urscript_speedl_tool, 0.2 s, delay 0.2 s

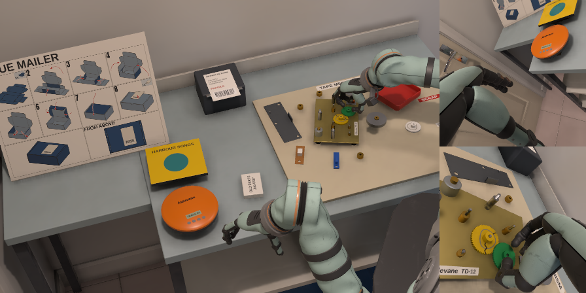R 245 1185 1269, 0 100 0, -76 0 65, 10, tips 14 23 90, 15 56 92, 6 36 62. L -16 1028 740, 0 100 0, 92 0 -40, 81, tips 13 10 103, 18 -89 104, 3 -89 105. Base. Camera 1222, -6 71 70, 100 8 0

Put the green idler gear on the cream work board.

speedl(in_tool([0.000, 0.000, 0.000, 0.00, 0.00, 0.00]), a=5) # right
rq_move(223) # right
set_thumb([0.000, 0.000, 0.000]) # right
set_index([0.000, 0.000, 0.000]) # right
set_middle([0.000, 0.000, 0.000]) # right
speedl(in_tool([0.000, 0.000, 0.000, 0.00, 0.00, 0.00]), a=5) # left
rq_move(0) # left
set_thumb([0.000, 0.000, 0.000]) # left
set_index([0.000, 0.000, 0.000]) # left
set_middle([0.000, 0.000, 0.000]) # left
set_base([0.000, 0.000, 0.00])
